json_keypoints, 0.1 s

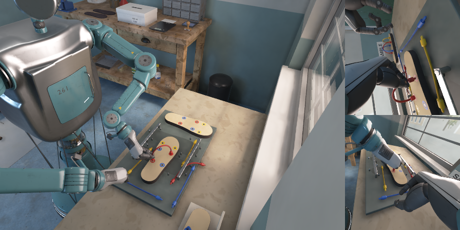R 473 -172 95, -26 26 -93, 71 70 0, 9, tips 15 30 124, 15 64 126, 6 44 75. L 516 0 80, 50 55 -67, -70 71 6, 0, tips 15 -41 126, 16 -55 127, 7 -45 63. Base. Camera 841 -498 817, -32 68 -65, 89 45 3
{"right": {"points": [504.5, -203.2, 206.4, 462.8, -181.9, 94.9, 483.4, -161.5, 94.9], "thumb": [15.5, 30.0, 124.4], "index": [15.4, 64.0, 125.6], "middle": [6.5, 43.9, 74.6]}, "left": {"points": [455.3, -66.0, 160.0, 508.8, 6.9, 80.6, 522.8, -7.3, 79.5], "thumb": [14.7, -41.1, 125.9], "index": [16.0, -54.9, 126.5], "middle": [6.6, -44.8, 63.0]}, "base": [0.0, 0.0, 0.000]}

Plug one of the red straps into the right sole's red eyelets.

{"right": {"points": [504.5, -203.1, 206.4, 462.9, -181.9, 94.9, 483.5, -161.4, 94.8], "thumb": [15.5, 30.1, 124.5], "index": [15.0, 64.6, 125.3], "middle": [6.4, 43.9, 74.7]}, "left": {"points": [455.4, -66.2, 156.3, 508.8, 6.8, 76.9, 522.8, -7.5, 75.7], "thumb": [15.8, -58.4, 120.2], "index": [18.7, -38.4, 120.5], "middle": [6.6, -44.8, 62.9]}, "base": [0.0, -0.1, 0.000]}
